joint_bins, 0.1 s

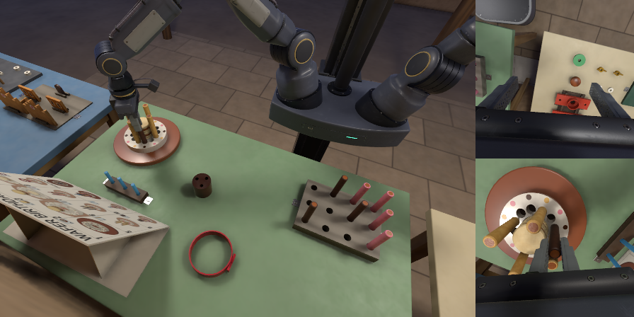R joints 45 35 -10 74 -8 56 13, 365 -624 127, 0 0 -100, 89 46 0, 17. L joints 17 3 -15 104 -18 64 -25, 331 438 265, 0 0 -100, 0 100 0, 110. Torso joints 579. Base. Camera 813 -168 659, -61 -16 -78, -28 96 3

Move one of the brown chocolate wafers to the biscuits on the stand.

128 128 128 128 128 128 128 35 128 128 128 128 128 128 128 255 128 128 128 128
